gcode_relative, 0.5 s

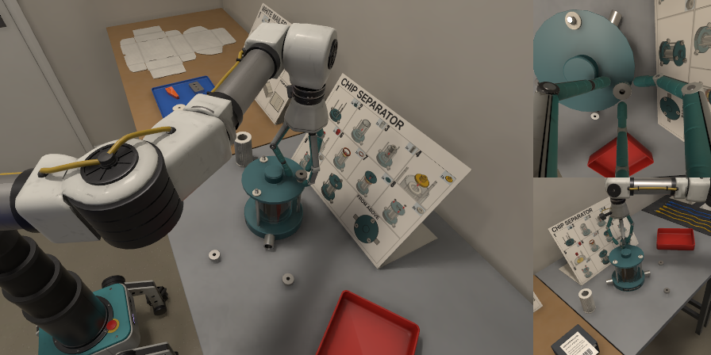R 706 -209 172, 0 0 -100, 80 -60 0, 39, tips 0 -26 200, 23 13 199, -22 13 199. Base. Camera 421 -658 705, 28 64 -72, 91 -41 -1

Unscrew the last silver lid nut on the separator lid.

G91 G1 X0.1 Y0.1 Z-0.4 A0.0 B0.1 C-19.8 S39.3
